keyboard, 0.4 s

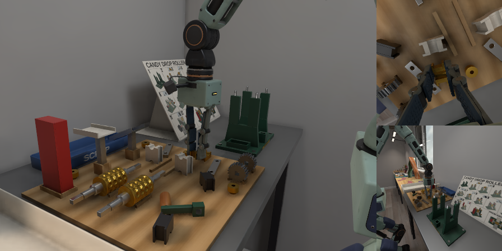R 29 252 650, 0 100 0, -72 0 69, 23. Base. Camera 312, 1 28 96, 100 -3 0

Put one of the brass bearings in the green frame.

> r7 x11
